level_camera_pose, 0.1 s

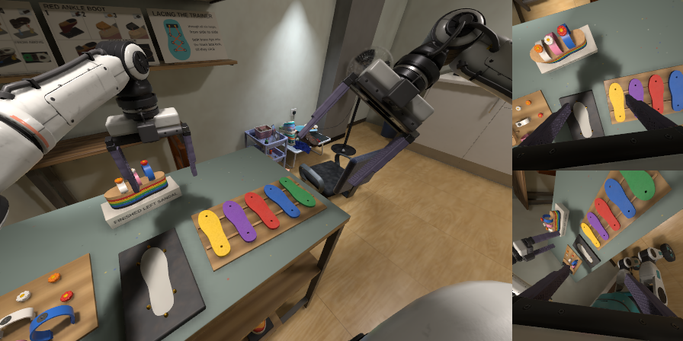R 145 194 313, -65 72 -22, 74 55 -38, 128. L -231 297 374, 0 100 0, 88 0 47, 128. Base. Head -28 36. Camera 495, 0 59 81, 100 0 0
R536549328435572478574555462128 L442574344500600500588500547128 B500500500 E500500

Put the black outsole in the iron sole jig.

R529547325426559468566555449128
